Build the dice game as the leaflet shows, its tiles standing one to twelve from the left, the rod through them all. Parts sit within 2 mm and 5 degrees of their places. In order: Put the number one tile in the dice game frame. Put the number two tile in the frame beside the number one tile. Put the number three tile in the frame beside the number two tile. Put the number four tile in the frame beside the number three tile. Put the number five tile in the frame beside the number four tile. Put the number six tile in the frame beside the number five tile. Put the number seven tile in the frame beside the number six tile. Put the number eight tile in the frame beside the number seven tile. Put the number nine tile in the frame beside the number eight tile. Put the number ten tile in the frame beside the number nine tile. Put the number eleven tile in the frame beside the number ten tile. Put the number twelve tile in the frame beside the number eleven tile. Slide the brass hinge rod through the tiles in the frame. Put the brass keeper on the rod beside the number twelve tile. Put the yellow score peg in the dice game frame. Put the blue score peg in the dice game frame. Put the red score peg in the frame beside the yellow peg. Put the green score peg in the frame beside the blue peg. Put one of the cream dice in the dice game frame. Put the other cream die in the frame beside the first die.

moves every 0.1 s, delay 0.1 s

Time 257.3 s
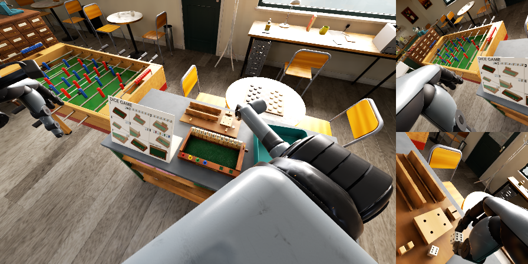C554 R560671399497600502494498600004t516532623i525560624m506545564r487542557e578612287 L407571309500600499556499417096t517513622i529394623m506393625r482393621e375556217 E466554

R483496454497515502500
R481497453496515502500t504512497r500501500
R480497452496515503500
R481498452496515503500
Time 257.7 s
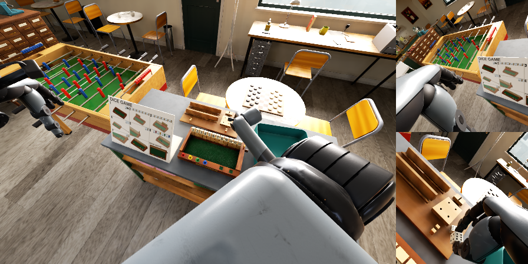C554 R552669376492600499519503598004t517532623i525560624m506545564r486543557e573619265 L407571309500600499556499417096t517513622i529394623m506393625r482393621e375556217 E466554

R481499452496515502500
R481500452496515502500e494499465
R481502451496515502500e509491470
R481504451496514502500e510490472
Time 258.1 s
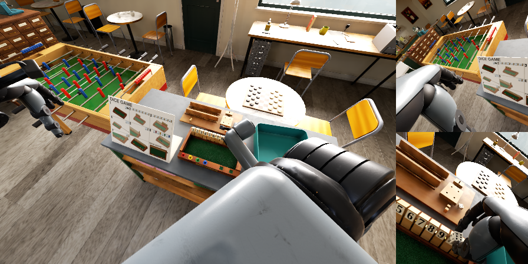C554 R545668358489599497539508592004t517532623i525560624m506545564r486543557e569620252 L407571309501600499556499417096t517513622i529394623m506393625r482393621e376556217 E466554

R481507452496514503500e511489476
R480509452496515503500e510488479
R480510452496515503500e509488481
R482514455496513502500e502491481
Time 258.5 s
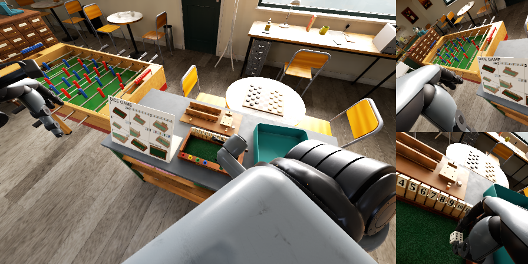C554 R535672334483598495560515579004t517532623i525560624m506545564r486543557e574614239 L407571309500600499556499417096t517513622i529394623m506393625r482393621e375556217 E466554

R486523464496510502500e501495488
R491528476497507502500e504497498
R496526489e504499503
R499519497e500501503
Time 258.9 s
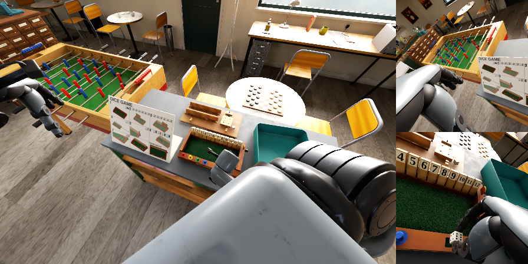C554 R531681324480598493568519571004t517532623i525560624m506545564r486543557e575612236 L407571309501600499556499417096t517513622i529394623m506393625r482393621e376556217 E466554

R501509500500500500500e499501502
R500502500
hold
hold
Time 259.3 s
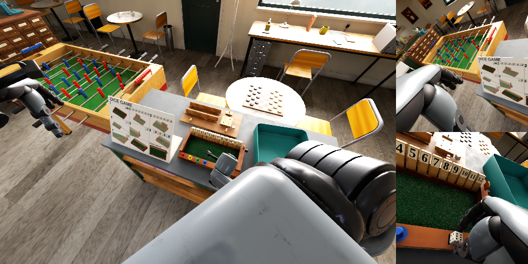C554 R531685323480598493568519571004t517532623i525560624m506545564r486543557e575613236 L407571309501600499556499417096t517513622i529394623m506393625r482393621e375556217 E466554

R500500501500497501500
R501500501500494501500
R501501501501493501500
R500501501501493502500
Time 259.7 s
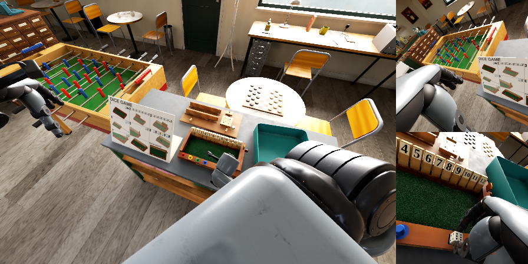C554 R531685323479598492563519576004t517532623i525560624m506545564r486543557e577612236 L407571309501600499556499417096t517513622i529394623m506393625r482393621e375556217 E466554

R500502500 L500500499
R500503499
R500504499
R500503500
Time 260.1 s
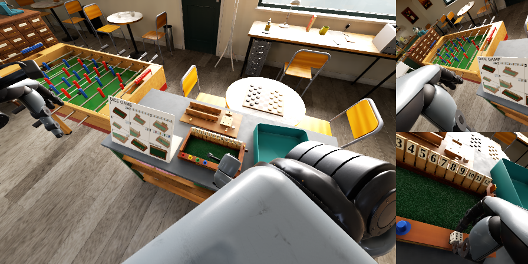C554 R531686323478597492560520578004t517532623i525560624m506545564r486543557e578611237 L407571309500600499556499417096t517513622i529394623m506393625r482393621e375556217 E466554

R502501501
R504500502500500499500
R502500501502500494500
R497501499505501488500
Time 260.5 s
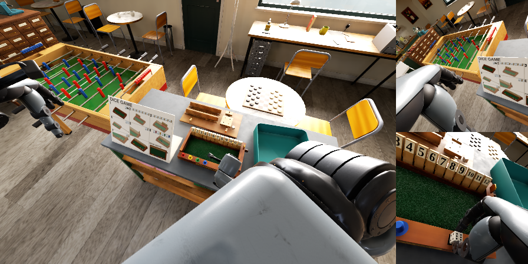C554 R532686324482598493560517578004t517531623i525560624m506545564r486543557e577611237 L407571309500600499556499417096t517513622i529394623m506393625r482393621e375556217 E466554

R495501498507501485500
R495502498507500486500
R496502498504500491500
R497502499
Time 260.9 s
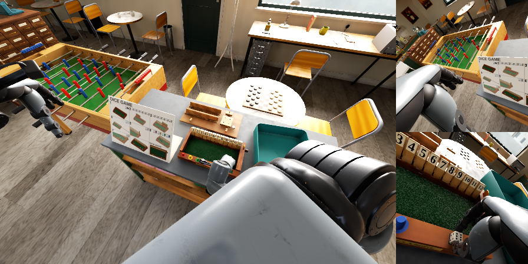C554 R531687323500600502563499578004t517532623i525560624m506545564r486543557e574614238 L407571309501600499556499417096t517513622i529394623m506393625r482393621e376556217 E466554

hold
hold
hold
hold
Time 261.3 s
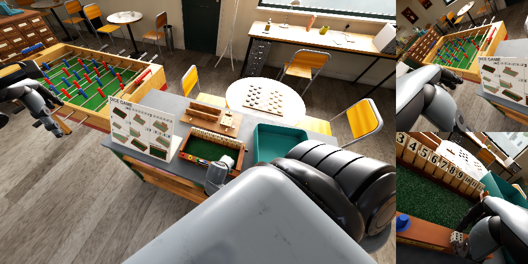C554 R530687323501600502563498578004t517532623i525560624m506545564r486543557e572615238 L407571309500600499556499417096t517513622i529394623m506393625r482393621e375556217 E466554

Rt501506498i500495498
R500499499t500499500i500499500
Ri500501500
Rt500498500i500501500
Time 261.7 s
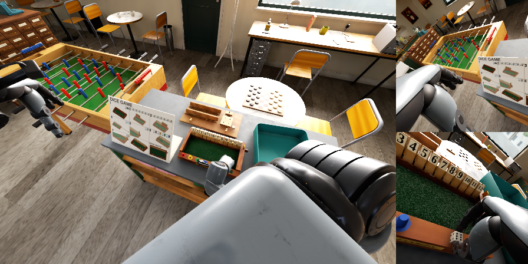C554 R530687323501600502563498578006t517530623i525561625m506545564r486543557e572615238 L407571309501600499556499417096t517513622i529394623m506393625r482393621e375556217 E466554

R500500500t500498500i500502500
Rt500497500i500502500
R500499500t501492500i501509500m500499504r500499504
R500496500t500491500i501509500m500499507r500499505
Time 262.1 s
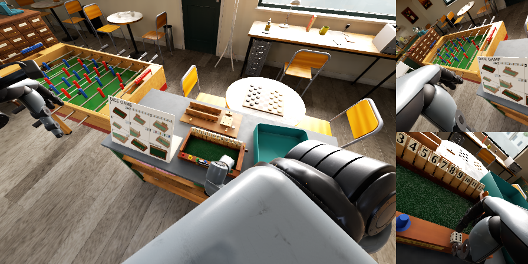C554 R530687323501600502563498578012t517526623i525565625m506544565r486543558e572615238 L407571309501600499556499417096t517513622i529394623m506393625r482393621e375556217 E466554

R500487500m500499507r500499505e505498499
R500477501m500500506r500499505e506497498
R502466507500498500500i500502500m500500504r500499504e507496499
R506461516500496500500m500500503r500499504e509497504
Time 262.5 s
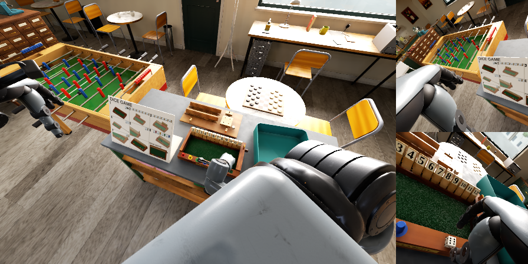C554 R530677324501600502562498579022t517520623i526572625m506543573r487541564e574613237 L407571309501600499556499417096t517513622i529394623m506393625r482393621e375556217 E466554

R513473531500493500500e512499515
R518489545500489500500e515501527
R520498552500488500500e516501532
R522501552501488500500e516498533
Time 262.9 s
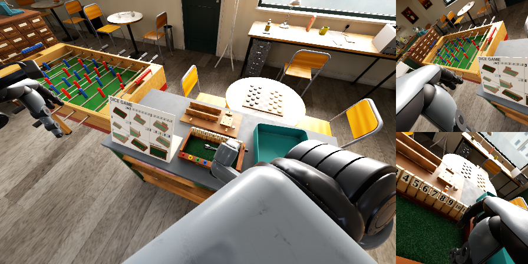C554 R537670342501600502550498587022t517519623i526573625m506543575r487540567e580613248 L407571309501600499556499417096t517513622i529394623m506393625r482393621e375556217 E466554

R521500551501488500500e516496533
R521500551501487500500e515494535
R521500551501487501500e514492535
R521501551501488501500e512491536
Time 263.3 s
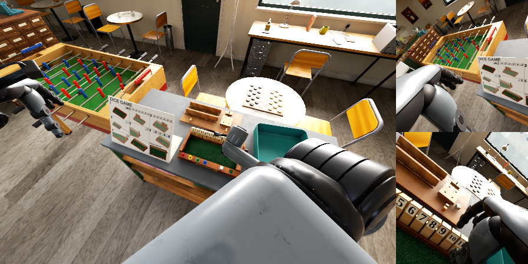C554 R545671361500600503534497594022t517519623i526573625m506543575r487540567e585612259 L407571309501600499556499417096t517513622i529394623m506393625r482393621e375556217 E466554

R521501551501488500500
R521501551501487500500
R521503551501487500500
R520507548501488500500
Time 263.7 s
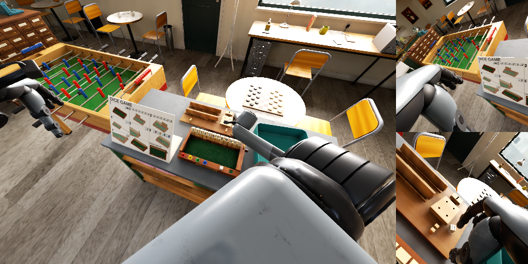C554 R555671386500600503513497599022t517519623i526573625m506543575r487540567e590606280 L407571309500600499556499417096t517513622i529394623m506393625r482393621e375556217 E466554

R515521536501492500500
R510534522501495500500
R504535509
R500527502
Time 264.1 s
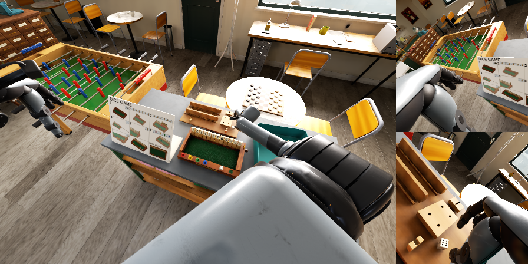C554 R560683398499600504504496600022t517519623i526573625m506543575r487540567e585607290 L407571309500600499556499417096t517513622i529394623m506393625r482393621e375556217 E466554

R499515498500500500500
hold
hold
hold
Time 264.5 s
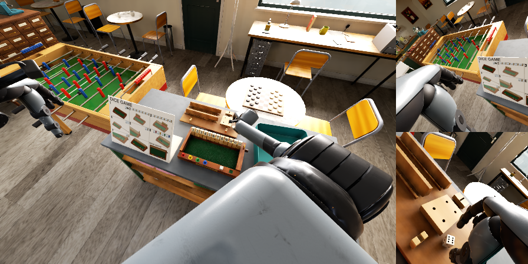C554 R560686398499600504504496600022t517519623i526573625m506543575r487540567e583608290 L407571309500600499556499417096t517513622i529394623m506393625r482393621e375556217 E466554

R501506500t500503500i500498500
R500512501t500508500i499492500
R500514501t500512500i499489500
R500513500500501500500t500511500i499489500
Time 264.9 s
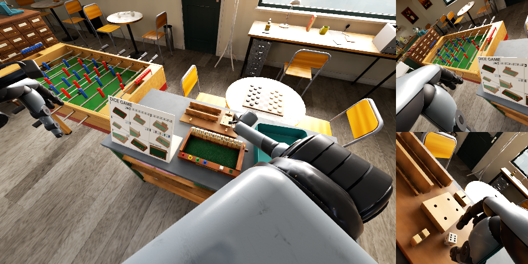C554 R560690398499600504504496600012t517526623i525567625m506543575r487540567e580609291 L407571309500600499556499417096t517513622i529394623m506393625r482393621e375556217 E466554

R500510499t500502500i499497500
R500506499t501503499i500495499m500500499r500500499
R500503499t501507498i499491497m500500497r500500497
R500501500t501511497i499488496
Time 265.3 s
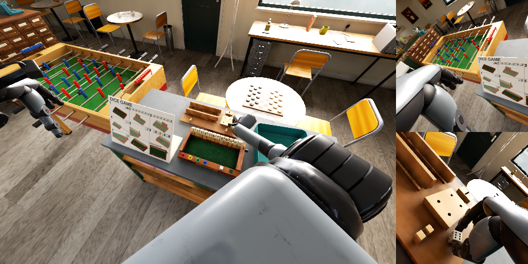C554 R560693398499600504505496600005t517531623i525561625m506543573r487540566e578611292 L407571309500600499556499417096t517513622i529394623m506393625r482393621e375556217 E466554

Rm500500497r500500497
Rt502512497i499489496m500500497r500500497
Rm500500497r500500497
Rm500500497r500500497
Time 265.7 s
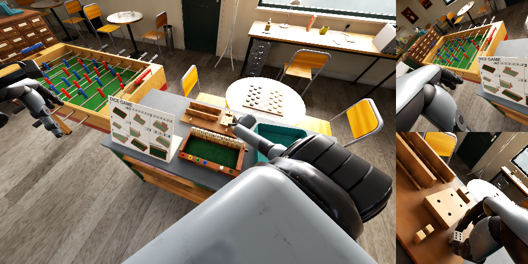C554 R560693398499600504505496600003t516532623i525560624m506544570r487540562e578611292 L407571309501600499556499417096t517513622i529394623m506393625r482393621e375556217 E466554

Rm500500497r500500497
hold
R500498500m500500497r500501498
R500489500
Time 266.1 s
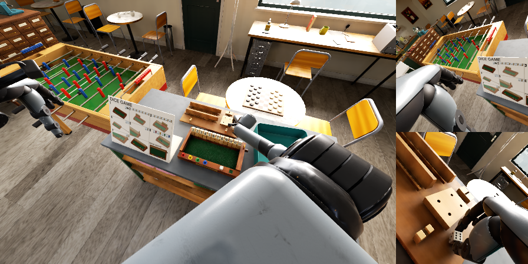C554 R560693398499600504505496600003t516532623i525560624m506544567r487540559e578611292 L407571309501600499556499417096t517513622i529394623m506393625r482393621e375556217 E466554

R500477499
R499465493500502501500m500501498r500501499e523488489
R497459484499504501500
R494466469498506502500
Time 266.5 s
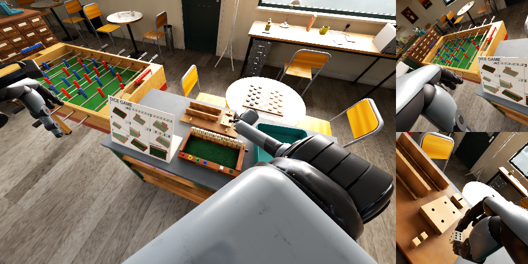C554 R559679395499600504508496600004t516532623i525560624m506544563r487542557e587606286 L407571309501600499556499417096t517513622i529394623m506393625r482393621e375556217 E466554

R491476456497509503500
R490482449497511503500
R490486448497511504500
R491490448496511504500
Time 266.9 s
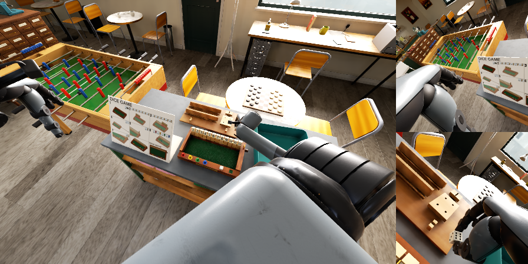C554 R555671374494600501523501597004t516532623i525560624m506545563r487542557e592606269 L407571309501600499556499417096t517513622i529394623m506393625r482393621e375556217 E466554

R490494447496511503500e501499459
R490498446496511503500e498498459
R490501445496512504500e494498457
R490505445496512504500e491498457
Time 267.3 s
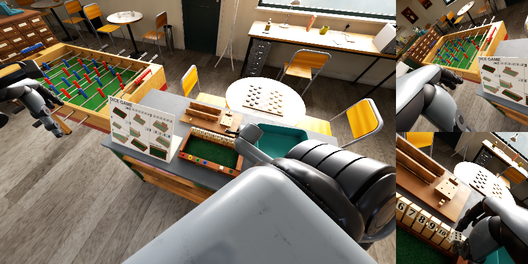C554 R550669350488599497539507592004t516532623i525560624m506545563r487542557e591606250 L407571309500600499556499417096t517513622i529394623m506393625r482393621e375556217 E466554

R489508446496511503500e488496457
R489510447496511503500e486494457
R490512448497511503500e485491459
R492520456497509503500
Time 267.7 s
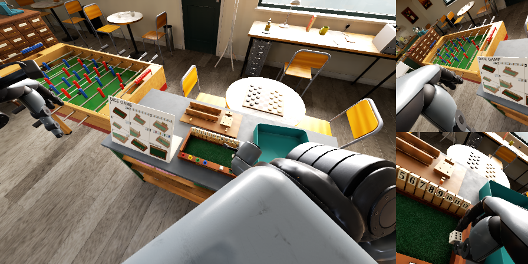C554 R546673327482598495553514583004t516532623i525560624m506545563r487542557e585603231 L407571309501600499556499417096t517513622i529394623m506393625r482393621e375556217 E466554

R494528467497507503500
R496528482t504511497r500501499
R499523494
R500513500
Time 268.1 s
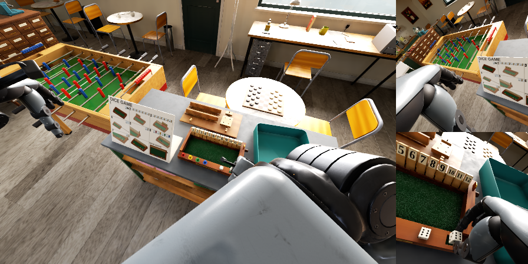C554 R544683318479598494558517580004t516532623i525560624m506545563r486543557e581603226 L407571309501600499556499417096t517513622i529394623m506393625r482393621e376556217 E466554

hold
hold
hold
hold
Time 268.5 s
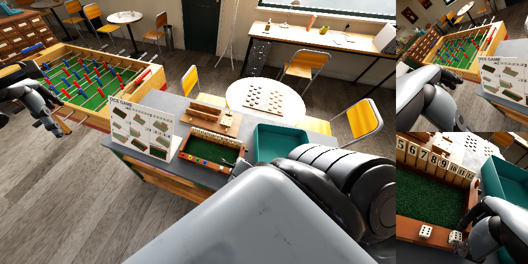C554 R544685318479598494558518580004t516532623i525560624m506545563r486543556e580604226 L407571309500600499556499417096t517513622i529394623m506393625r482393621e375556217 E466554

R501503500
R501506501499501499500
R501506501
R501504501
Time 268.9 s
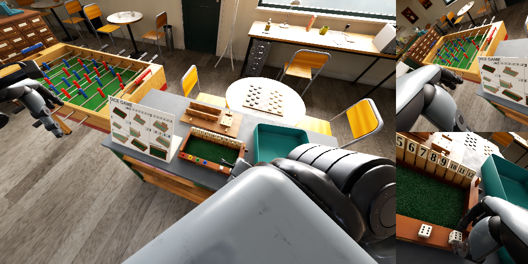C554 R544687318480598493559518579004t516532623i525560624m506545563r486543556e579605227 L407571309500600499556499417096t517513622i529394623m506393625r482393621e375556217 E466554

R502501501
R503500501500500499500
R502500500503500494500
R498501499505501488500e492505499
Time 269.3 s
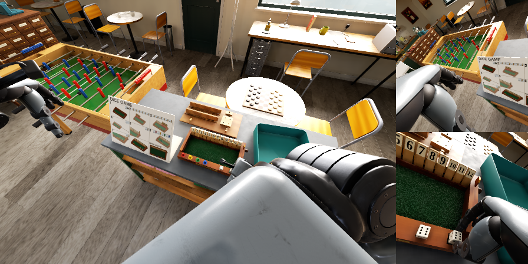C554 R545687319482598494559516579004t517532623i525560624m506545563r486543556e579605227 L407571309501600499556499417096t517513622i529394623m506393625r482393621e375556217 E466554

R496501498506501485500e495507505
R495502498506501486500e500506509
R497502499504500492500e501504507
R498502499
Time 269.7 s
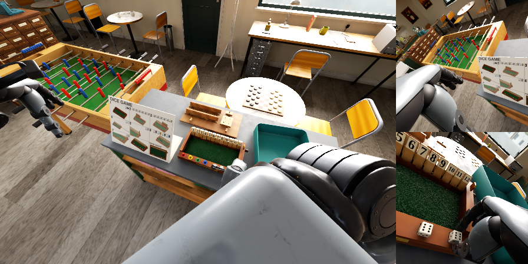C554 R544688318501600502562497579004t517532623i525560624m506545563r486543556e578607229 L407571309501600499556499417096t517513622i529394623m506393625r482393621e376556217 E466554

R499502499
R499502499500500500500
hold
hold
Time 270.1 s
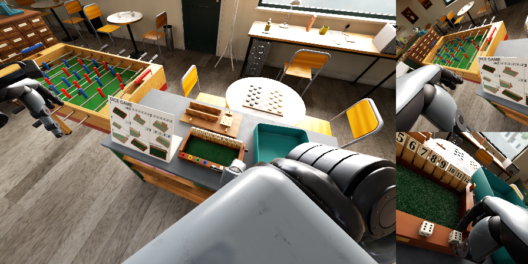C554 R544688318502600504561496579004t517532623i525560624m506545563r486543556e577608229 L407571309500600499556499417096t517513622i529394623m506393625r482393621e375556217 E466554

R500501500t502509497i499492497
Rt501503499i500497499
Rt500499500i500501500
R500500500t500499500
Rt500498500i500502500
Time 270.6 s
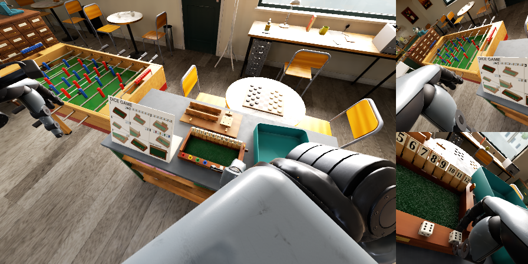C554 R544688318502600503561496579006t516530623i525561624m506545563r486543556e577607229 L407571309501600499556499417096t517513622i529394623m506393625r482393621e375556217 E466554

Rt500498500i500503500
Rt501494500i501507500m500500502r500499502
R500497500t500490500i501514500m500500506r500499505
R500488500t500485500i501516500m500498507r500499505
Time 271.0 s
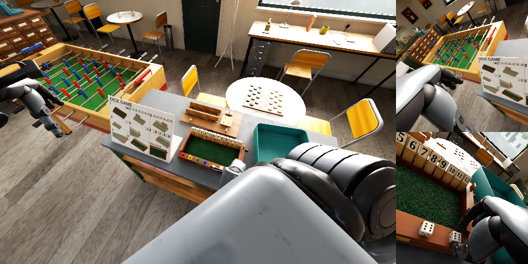C554 R544688318502600503561496579013t517526623i525566624m506544564r486543557e577607229 L407571309501600499556499417096t517513622i529394623m506393625r482393621e375556217 E466554

R501478501t500485501i501515501m500499507r500499505
R506467504500499500500t500489500m500500506r500499505
R515461509500497500500r500499504e517486498
R527467517499493501500r500499503e526483504
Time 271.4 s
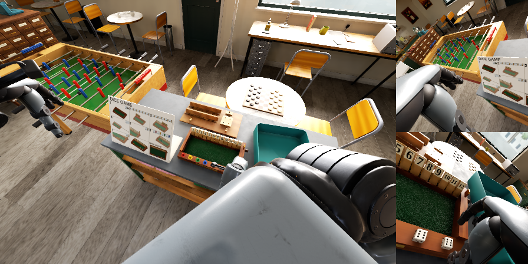C554 R546676319502600503560496580037t516510624i527583625m506543573r487541564e581603227 L407571309501600499556499417096t517513622i529394623m506393625r482393621e376556217 E466554

R537477524498491501500i500501500e530481509
R542484528499490500500e530479513
R543488529499489500500e530477515
R543490528499489501500e528477516
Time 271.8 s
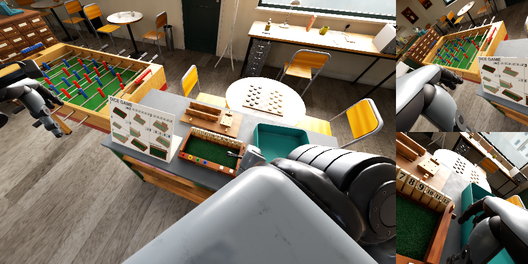C554 R562667330501600501549498587039t516508623i527584625m506544574r487540566e594594232 L407571309500600499556499417096t517513622i529394623m506393625r482393621e375556217 E466554

R539490526500490501500e525477516
R531491520500493500500
R522494514500495500500
R512497507
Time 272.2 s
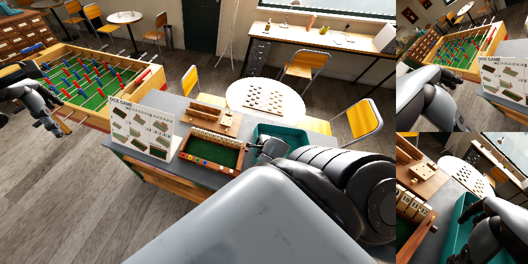C554 R577663340500600500536500593039t516508623i527584625m506544574r487540566e603586238 L407571309500600499556499417096t517513622i529394623m506393625r482393621e375556217 E466554

hold
hold
hold
hold
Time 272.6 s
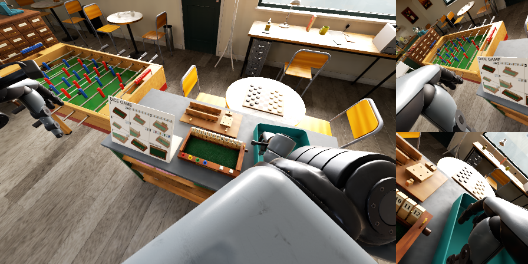C554 R579663341500600500535500594039t516508623i527584625m506544574r487540566e603586238 L407571309501600499556499417096t517513622i529394623m506393625r482393621e375556217 E466554

hold
hold
hold
hold
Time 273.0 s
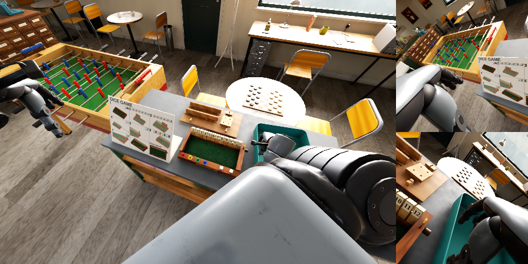C554 R579663341500600500535500594039t516508623i527584625m506544574r487540566e603586238 L407571309500600499556499417096t517513622i529394623m506393625r482393621e375556217 E466554

hold
hold
hold
hold
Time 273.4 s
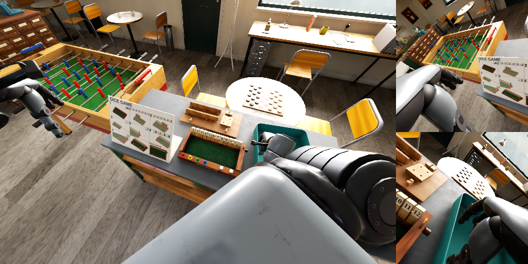C554 R579663341500600500535500594039t516508623i527584625m506544574r487540566e603586238 L407571309501600499556499417096t517513622i529394623m506393625r482393621e375556217 E466554

done
